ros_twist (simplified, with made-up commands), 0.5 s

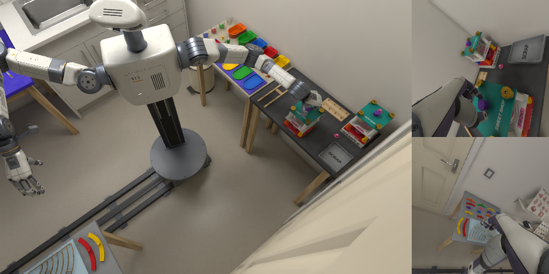R 391 -487 404, 0 0 -100, 100 0 0, 96, tips 15 -12 123, 21 106 124, 4 106 125, -13 107 122, -28 104 102. L 330 717 175, -23 6 -97, -29 -96 1, 14, tips 15 -29 124, 16 -69 125, 6 -45 63, -10 -43 56, -22 -41 51. Base. Camera 891 60 1276, -46 9 -88, 30 95 -6

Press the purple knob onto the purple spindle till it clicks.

right_twist: {linear: {x: 0.000, y: 0.000, z: 0.000}, angular: {x: 0.00, y: 0.00, z: 0.00}}
right_gripper: {position: 0.096}
right_thumb: {thumb_x: 0.000, thumb_y: 0.000, thumb_z: 0.000}
right_index: {index_x: 0.000, index_y: 0.000, index_z: 0.000}
right_middle: {middle_x: 0.000, middle_y: 0.000, middle_z: 0.000}
right_ring: {ring_x: 0.000, ring_y: 0.000, ring_z: 0.000}
right_little: {little_x: 0.000, little_y: 0.000, little_z: 0.000}
left_twist: {linear: {x: -0.004, y: 0.005, z: 0.030}, angular: {x: -0.12, y: -0.41, z: 0.00}}
left_gripper: {position: 0.017}
left_thumb: {thumb_x: 0.000, thumb_y: 0.007, thumb_z: 0.000}
left_index: {index_x: -0.003, index_y: 0.001, index_z: 0.000}
left_middle: {middle_x: 0.000, middle_y: 0.003, middle_z: 0.015}
left_ring: {ring_x: 0.001, ring_y: 0.007, ring_z: 0.015}
left_little: {little_x: 0.000, little_y: 0.002, little_z: 0.013}
cmd_vel: {linear: {x: 0.000, y: 0.000}, angular: {z: 0.000}}
